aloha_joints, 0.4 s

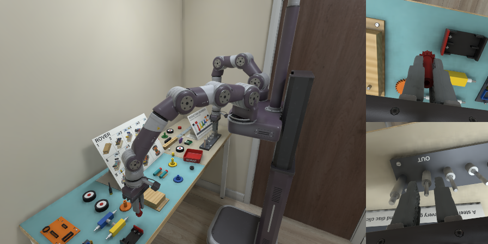R joints 12 42 42 99 0 -4 -13, 340 -246 76, 0 0 -100, -1 100 0, 24. L joints 59 80 -2 62 1 39 -60, 333 632 89, 1 0 -100, 1 100 0, 14. Torso joints 851. Base. Camera -103 1026 684, 46 -80 -38, -87 -49 -1
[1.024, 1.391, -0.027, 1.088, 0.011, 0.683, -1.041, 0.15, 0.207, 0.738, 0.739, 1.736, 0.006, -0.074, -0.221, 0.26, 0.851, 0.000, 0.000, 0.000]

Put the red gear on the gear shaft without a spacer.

[0.936, 1.179, 0.008, 1.280, 0.010, 0.676, -0.952, 0.00, 0.303, 0.559, 0.758, 1.903, -0.001, -0.078, -0.310, 0.26, 0.851, 0.000, 0.000, 0.000]
